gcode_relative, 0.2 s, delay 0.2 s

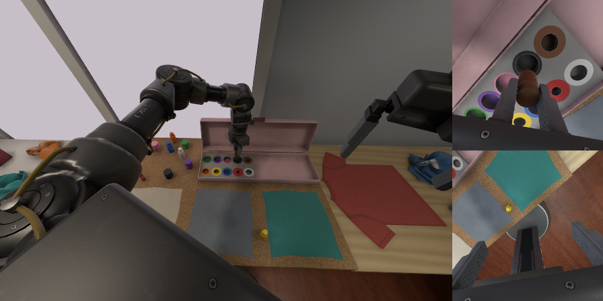R 371 -109 1280, 0 0 -100, 0 -100 0, 110. L 598 251 908, 0 0 -100, -52 -86 1, 26. Base. Head 30 47. Camera 119 40 1463, 59 34 -73, 50 -87 0

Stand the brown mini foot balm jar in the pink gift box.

T2 G91 G1 X8.1 Y-12.8 Z-12.9 A0.0 B0.0 C0.0 S19.7
